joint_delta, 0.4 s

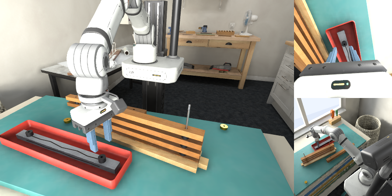R joints -11 59 61 0 60 -64, 748 131 112, -1 -1 -100, 97 -25 0, 40. Torso joints 546. Base. Camera 1041 370 429, -84 -30 -45, -34 94 1

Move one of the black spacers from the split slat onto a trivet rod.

R503522489501484508500 B500500500
